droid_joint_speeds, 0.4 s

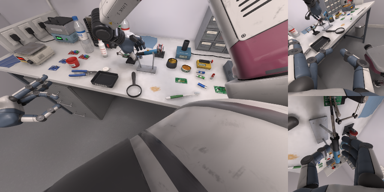R joints 142 7 30 88 105 81 -82, 638 -280 120, 11 -70 -70, 71 -44 55, 30, tips 0 -25 144, 23 23 146, 0 23 146, -23 23 146. L joints 134 59 34 108 13 -47 -50, 522 156 114, 1 -96 -29, -93 9 -35, 19, tips 0 20 144, 23 -97 134, 0 -17 146, -23 -97 134. Torso joints 143. Camera 189 -37 421, 49 -29 -82, -51 -86 0

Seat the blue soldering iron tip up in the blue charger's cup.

[-0.02, 0.02, -0.03, 0.01, -0.03, -0.03, 0.01, 0.75, 0.000, -0.009, 0.002, 0.000, 0.006, 0.005, 0.000, 0.006, 0.005, 0.000, 0.006, 0.005, 0.00, 0.00, 0.00, 0.00, 0.00, 0.00, 0.00, 0.85, 0.000, 0.000, 0.000, 0.000, 0.001, 0.002, 0.000, 0.000, 0.000, 0.000, 0.001, 0.002, 0.000]
